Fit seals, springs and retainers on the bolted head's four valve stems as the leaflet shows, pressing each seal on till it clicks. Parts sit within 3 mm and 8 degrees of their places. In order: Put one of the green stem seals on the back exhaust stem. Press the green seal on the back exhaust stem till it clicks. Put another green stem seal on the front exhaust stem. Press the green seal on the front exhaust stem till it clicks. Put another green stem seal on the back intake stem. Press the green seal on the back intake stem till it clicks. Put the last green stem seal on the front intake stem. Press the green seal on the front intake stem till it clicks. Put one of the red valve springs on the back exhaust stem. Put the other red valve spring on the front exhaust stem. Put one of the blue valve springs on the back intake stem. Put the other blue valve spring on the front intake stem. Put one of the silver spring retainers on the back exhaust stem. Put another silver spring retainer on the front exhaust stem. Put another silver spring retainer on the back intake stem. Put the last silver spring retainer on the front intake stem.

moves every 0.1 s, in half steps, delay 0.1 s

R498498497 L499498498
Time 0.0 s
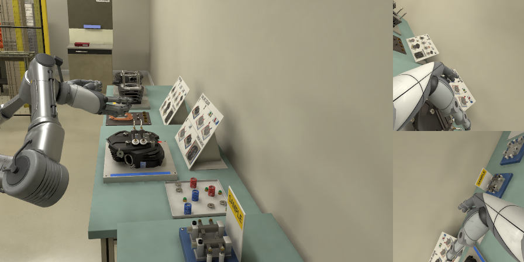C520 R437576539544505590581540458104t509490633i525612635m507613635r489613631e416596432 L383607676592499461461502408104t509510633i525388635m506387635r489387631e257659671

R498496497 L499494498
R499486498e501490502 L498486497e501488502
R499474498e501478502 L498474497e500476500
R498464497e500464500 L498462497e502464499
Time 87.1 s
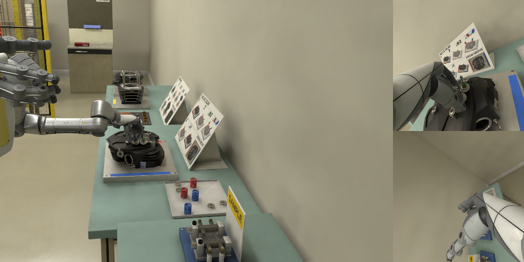C520 R438528406591505540535540415104t509490633i525612635m507613635r489613631e353549337 L438656648519594527432532434001t518462622i519436623m507453580r489456571e325626601

L498502501t500494499i500504499m500500499r500500499e500496503
L498508504t500491497i501507497m500500497r500500497
L497512507t500502501i500499501m500500501r500500501
L497514510t499504502r500500502
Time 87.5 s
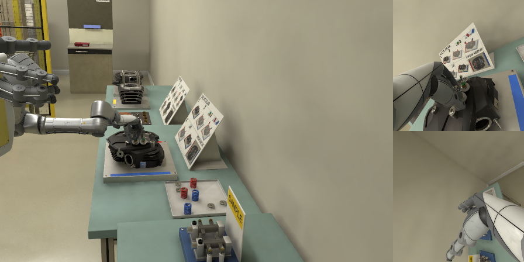C520 R437528405591505540535540416104t509490633i525612635m507613635r489613631e353549337 L438657648519594527432533434000t518458621i519439622m507453577r489456569e325626601

L496520512t499505503i499497503
L496524515t499502501i499499501
L496528518t500497500i500503500m500499498r500500498
Lt500493499i501507498m500500496r500500497
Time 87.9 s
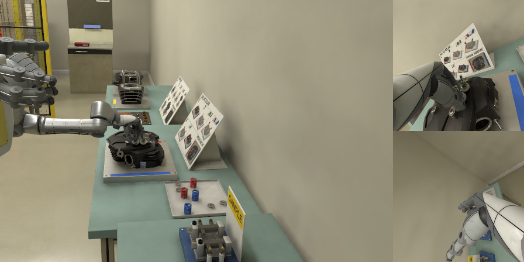C520 R437528404591504540535540416104t509490633i525612635m507613635r489613631e353549337 L438657648519594528432533435000t518459620i519439621m507454580r489456571e325626601

L496526515t501489498i502510496r500500497
Lt501488498i502511496m500500497r500500497
Lt501488498m500500497r500500497
L496524515t500491498i501508497
L496518512t500497499i500503499m500500501r500500501
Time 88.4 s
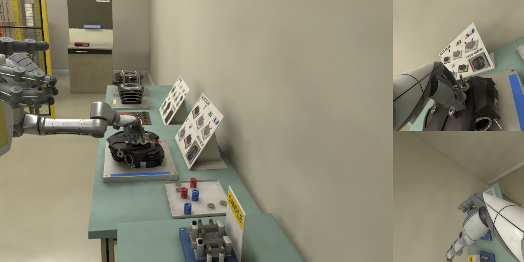C520 R437528404591504540535540416104t509490633i525612635m507613635r489613631e354549337 L438657648519594528432533435000t518458619i520440621m507453575r489456567e325626601

L497510507t500501500i500500501r500500502
L498502504i500499500m500500502
L497494500t500501501
L498486494t500501501i500498501
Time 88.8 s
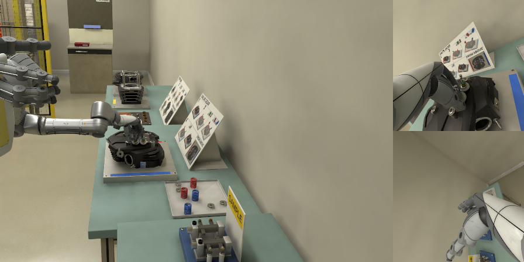C520 R438528405591505540535540416104t509490633i525612635m507613635r489613631e354549337 L438657648519594527432532434000t518459619i520440620m507453575r489456568e325626601

L499478488t500503500i500497500
L501478487
L500482490t499503500i499497500m500500501r500500501
L499490496t499503502i499497502m500500502r500500502
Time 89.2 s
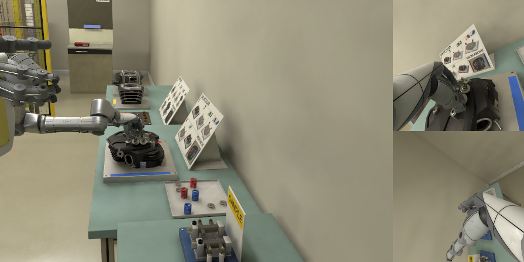C520 R438528406591505540535540415104t509490633i525612635m507613635r489613631e353549337 L438654647519594527432532434001t518462619i520436621m507453576r489456568e325625602

Lt499504502i499496502m500500503r500500503
Lt499503502i499497502
Lt499503501i499498501m500500502
L499496498t499504501i499497501
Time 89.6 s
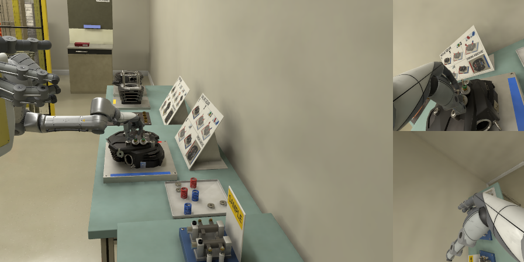C520 R438528406591505540535540415104t509490633i525612635m507613635r489613631e353549337 L438653646519594527432532434007t517466621i518432623m507453579r489456571e325625602

L500484493t499507501i499494501
L503472483t499507500i499493500
L518464470499498498500e520494518
L539466458496496498500
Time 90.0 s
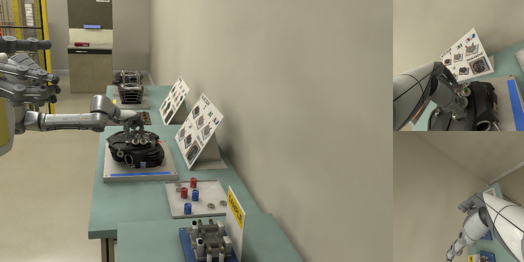C520 R438528406591505540535540415104t509490633i525612635m507613635r489613631e353549337 L439649644519594527432532434018t516473622i517425624m507453580r489456571e325624603

L567482452488492496500
L587504450481488494500
L598522452481484494500
L598530455481484494500e617552485
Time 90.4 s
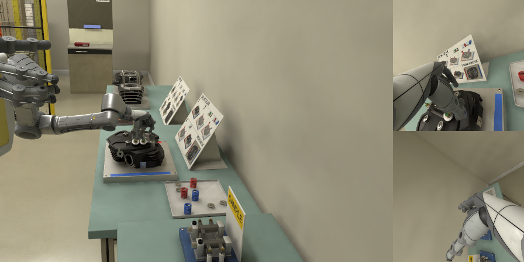C520 R438528406591505540535540415104t509490633i525612635m507613635r489613631e353549337 L454648633520596520438528427020t516475622i517424623m507453580r489456571e340630606

L596538456480484492500e610546478
L591542459480486492500
L593548461480486492500
L591552462480484492500
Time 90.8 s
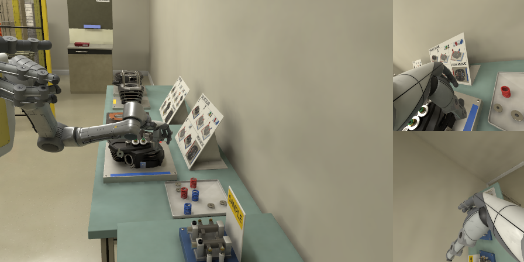C520 R438528406591505540535540415104t509490633i525612635m507613635r489613631e353549337 L474656624523597508448520417020t516475622i517424623m507453580r489456571e362640601

L589558463479484491500e589532449
L586562466479484491500e580524450
L577566470481486491500e571522452
L567568474485488493500
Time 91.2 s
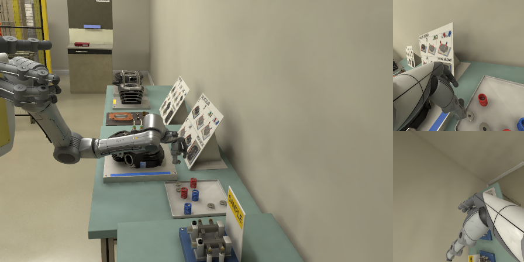C520 R438528406591505540535540415104t509490633i525612635m507613635r489613631e353548337 L494669617528596496459509409020t516475622i517424623m507453580r489456571e381647591

L546564482489492495500
L526552489495496496500
L508536497498498497500
L500520500
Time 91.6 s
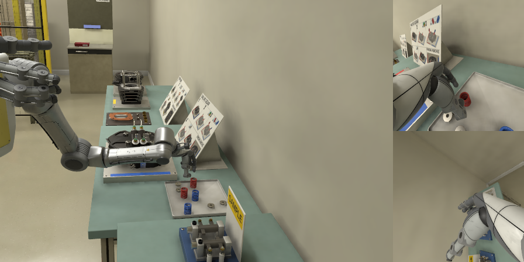C520 R438528406591505540535540415104t509490633i525612635m507613635r489613631e353548337 L503681613531595491463503407020t516475622i517424623m507453580r489456571e391650583

L497508500
L497502500
hold
hold
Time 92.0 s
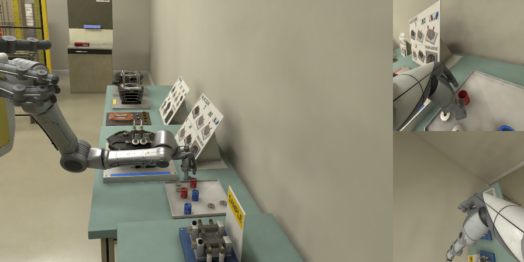C520 R438528406591505540535540415104t509490633i525612635m507613635r489613631e353548337 L503683613531594491464503407020t516475622i517424623m507453580r489456571e390650582

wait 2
L503506498
L507514495
L507520495
L505520497
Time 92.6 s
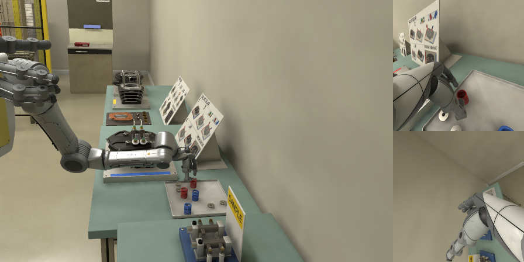C520 R438528406591505540535540415104t509490633i525612635m507613635r489613631e353549337 L504685613531594491463503407020t516475622i517424623m507453580r489456571e391651581

L500516497
L499508498
L497504500
hold
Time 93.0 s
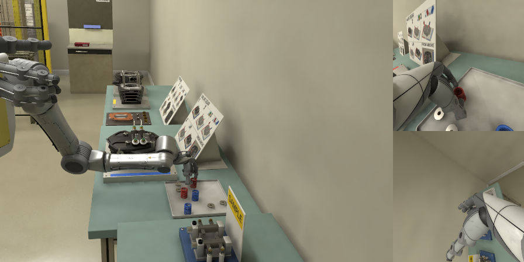C520 R438528406591505540535540415104t509490633i525612635m507613635r489613631e353549337 L505688612531594491464503407020t516475622i517424623m507453580r489456571e392651580

L497498500
Lt500499500i500501500
Lt501495500i501505500
hold
Lt501496500i501505500
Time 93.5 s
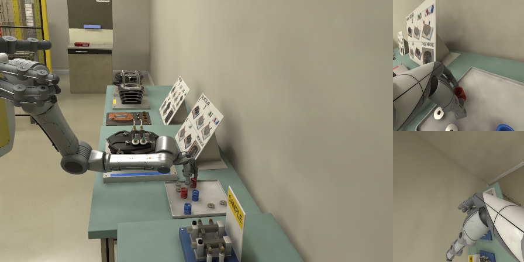C520 R438528406591505540535540415104t509490633i525612635m507613635r489613631e353549337 L505689612532594491464503407016t516472622i518427623m507453580r489456571e392651580

Lt500496500i500504500
Lt500499500i500501500
Lt500497499i500503498m500500498r500500498
Lt500495499i501505498m500500496r500500497
Lr500500497
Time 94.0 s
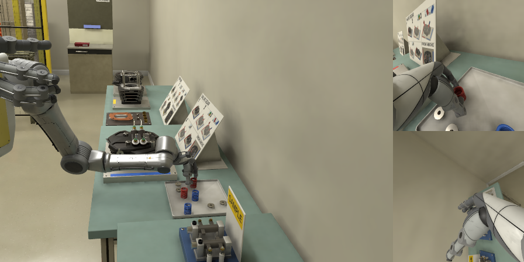C520 R438528406591505540535540415104t509490633i525612635m507613635r489613631e353549337 L505689612532594491464503407013t516470622i518429623m507453579r489456570e392651580

Lt500495499m500500497r500500497
Lt500495499m500500497r500500497
Lt500495499i500505499m500500497r500500497
Lt500495499m500500497r500499497
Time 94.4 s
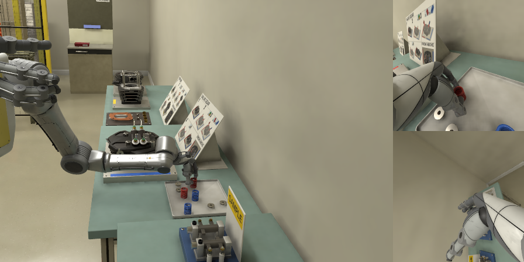C520 R438528406591505540535540415104t509490633i525612635m507613635r489613631e353549337 L505689612532594491464503407012t516469622i518430623m507453574r489456566e392651580

L498496501t500495499m500500497r500499497
L498482501
L497466502t500495499i501505498m500499498r500499498e502492513
L488444514
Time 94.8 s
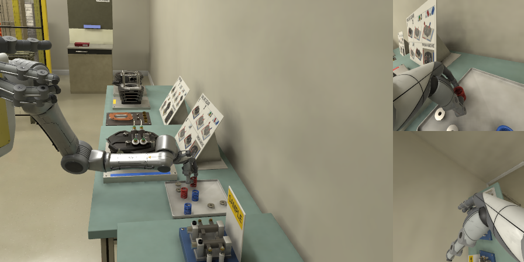C520 R438528406591505540535540415104t509490633i525612635m507613635r489613631e353549337 L505687612532594491464503407012t516469622i518430624m507453571r489455563e392651580

L476430529497500500500
L463422548492500499500t500495499m500499499r500499499
L452424564489502498500
L446428575488502496500e464468560
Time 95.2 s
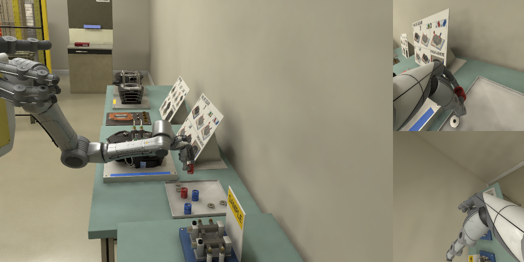C520 R438528406591505540535540416104t509490633i525612635m507613635r489613631e353548337 L499673619532594488464500407013t516469622i518430624m507452569r489454561e389648586

L442434581486502498500
L440438582486502498500
L439442583486502498500
L437448584486500498500
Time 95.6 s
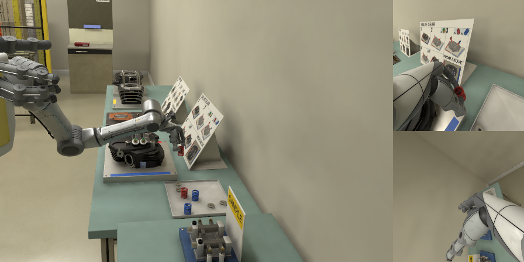C520 R438528406591505540535540415104t509490633i525612635m507613635r489613631e353548337 L488660635534592478462492408013t516469622i518430624m507451569r489454561e381642598

L437448587486500498500
L435452585486500498500
L434452586488502496500
L432456588488500496500
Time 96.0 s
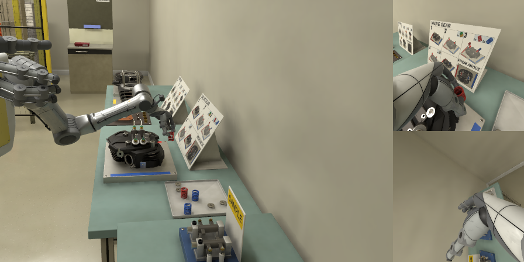C520 R438528406591505540535540415104t509490633i525612635m507613635r489613631e353549337 L476650653536588469461483409013t516469622i518430624m507451569r489454561e373634607

L432458588486500498500
L432460588486500498500
L432462588488502496500
L431464589488500496500
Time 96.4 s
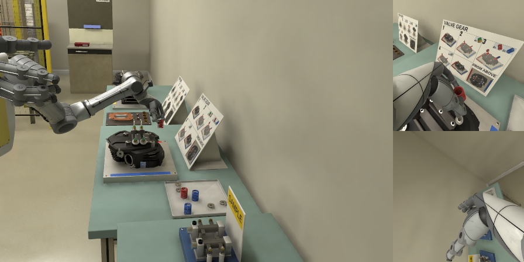C520 R438528406591505540535540415104t509490633i525612635m507613635r489613631e353549337 L462642671537584460460475412013t516469622i518430624m507451569r489454561e367625615

L431468589489500498500
L428474588487500499500
L427480587487500499500
L431492579489500498500
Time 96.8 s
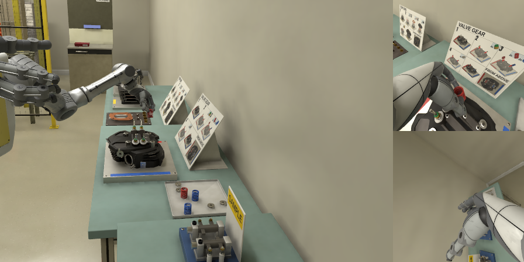C520 R438528406591505540535540416104t509490633i525612635m507613635r489613631e353549337 L448636689538579451459467415013t516469622i518430624m507451569r489454561e365614623

L439504566493500497500
L455522537496500498500
L474532509
L491528494t500495498
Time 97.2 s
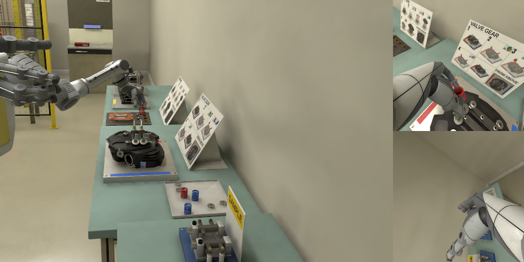C520 R438528406591505540535540415104t509490633i525612635m507613635r489613631e353549337 L438639700539575446458463417013t516469622i518430624m507451569r489454561e367604628

L497516492t500495498
L498508494t500495498
Lt500495499
hold
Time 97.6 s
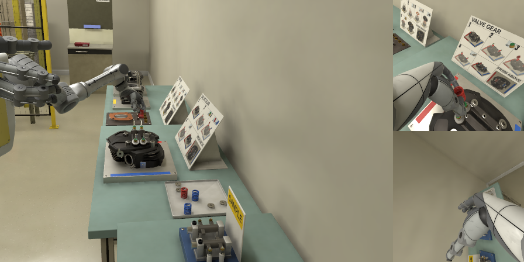C520 R438528406591505540535540415104t509490633i525612635m507613635r489613631e353549337 L438643699539575447458464417013t516469622i518430624m507451569r489454561e366607627

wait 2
Lt500495499
Lt500495499
L496496498t500495499
Lt500495499
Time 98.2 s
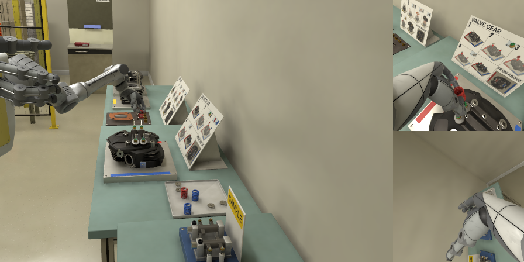C520 R438528406591505540535540415104t509490633i525612635m507613635r489613631e353549337 L438643699539575447458464417013t516469622i518430624m507451569r489454561e366607627

L496496498t500495498
Lt500495498
Lt500495499
Lt500495499
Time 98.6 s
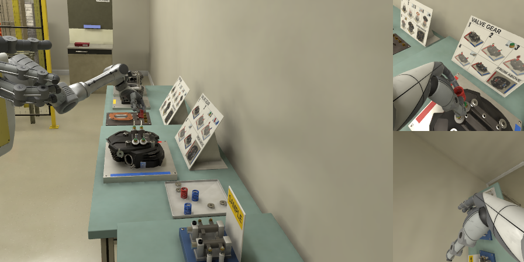C520 R438528406591505540535540415104t509490633i525612635m507613635r489613631e353549337 L437642699539575447458464417013t516469622i518430624m507451569r489454561e366607626

L498500497t500495499
L498504494t500495499
L499512491t500495499
L500522486t500495499
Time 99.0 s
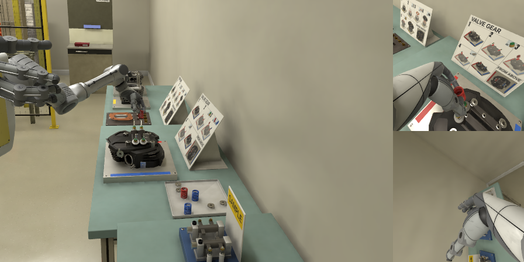C520 R438528406591505540535540415104t509490633i525612635m507613635r489613631e353549337 L437643698539575447458464417013t516469622i518430624m507451569r489454561e366608626

L502528482497500500500t500495499
L502532479t500495499
L500530480t500495499
L499530481t500495499
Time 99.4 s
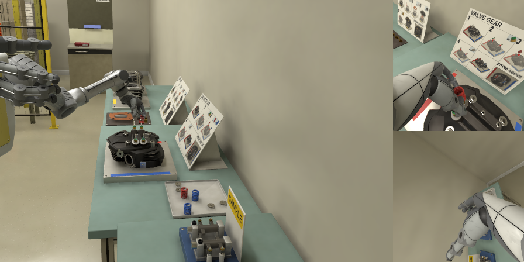C520 R438528406591505540535540415104t509490633i525612635m507613635r489613631e353549337 L438650694539575446458463417013t516469622i518430624m507451569r489454561e365612624

L501524484t500495498
L499520488t500495498
L500512493t500495499
L498508497t499495499
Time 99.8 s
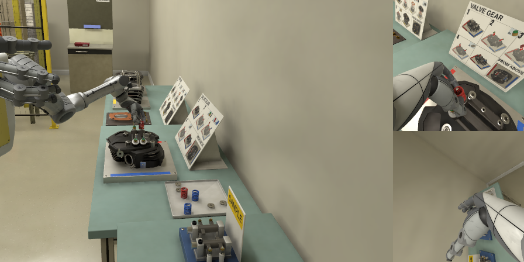C520 R438528406591505540535540415104t509490633i525612635m507613635r489613631e353549337 L439655692539575446458463417013t516469622i518430623m507451569r489454561e364616622

Lt499495499
Lt499495499
L497498500t499495499
Lt499495499
Lt500495499
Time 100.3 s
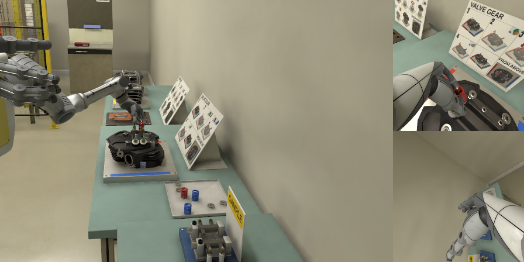C520 R438528406591505540535540415104t509490633i525612635m507613635r489613631e353549337 L439656692539575446458463417013t516469622i518430623m507451569r489454561e364617621

L497498500t500495499
Lt499495499
Lt499495499
L497500500t499495499
Lt499495499
Lt499495499
Lt499495499
Lt499496499i500503499
Lt500499500i500501500
Lt500501500i500499500
hold
L497498500t500501500i500499500
Lt500501500i500499500
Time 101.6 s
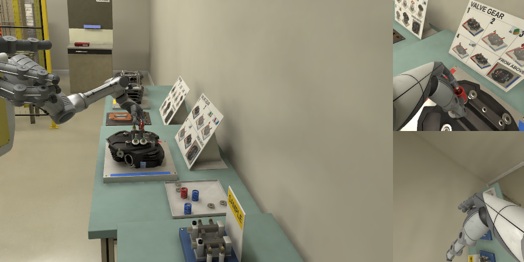C520 R438528406591505540535540415104t509490633i525612635m507613635r489613631e353549337 L439656692539575446458463417015t516471622i518429623m507451569r489454561e364617621

Lt500503500i500497500
Lt500504500i500497500
Lt500502500i500497500m500500502r500501502
Li499498500m500501506r500502505
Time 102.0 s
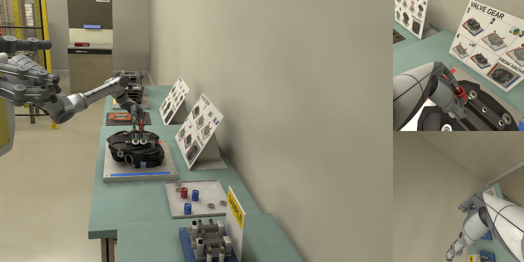C520 R438528406591505540535540415104t509490633i525612635m507613635r489613631e353549337 L439656692539575446458463417020t516474622i518426623m507451569r489454561e364617621

Lm500502508r500501506
Lm500501507r500501506
Lm500500505r500501505
Lr500501504
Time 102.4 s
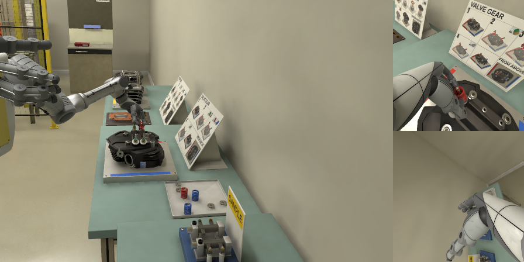C520 R438528406591505540535540415104t509490633i525612635m507613635r489613631e353549337 L439656692539575446458463417020t516474622i517425623m507453578r489456568e364617621

hold
L497496500
L497484507
L495468513m500500501
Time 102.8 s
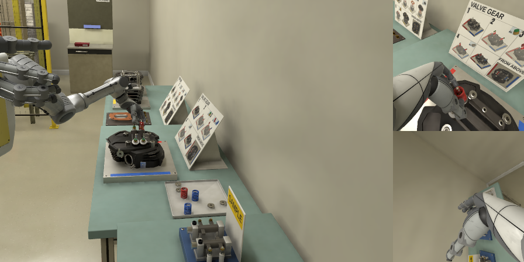C520 R438528406591505540535540415104t509490633i525612635m507613635r489613631e353549337 L439656692539575446458463417020t516474622i517425623m507453580r489456571e364617621

L495450521
L497442517503500500500
L512446489504498502500
L528460456507496503500
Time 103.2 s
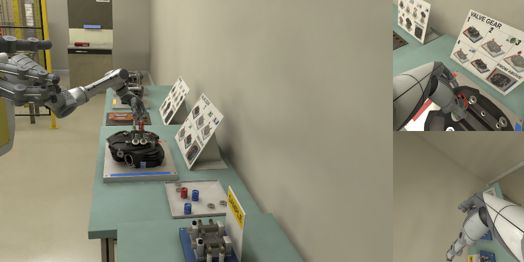C520 R438528406591505540535540415104t509490633i525612635m507613635r489613631e353549337 L439646696539575447458463417020t516474622i517425623m507453580r489456571e365611624

L540476425510494503500
L549488406511492505500
L553500396511492505500
L552508394511492505500
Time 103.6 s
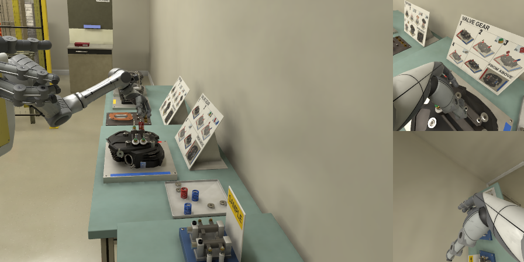C520 R438528406591505540535540415104t509490633i525612635m507613635r489613631e353549337 L448642680539580455464468412020t516474622i517425623m507453580r489456571e361619619

L552514394511492505500
L551518395511492505500
L551520395512492504500
L551522395512492504500
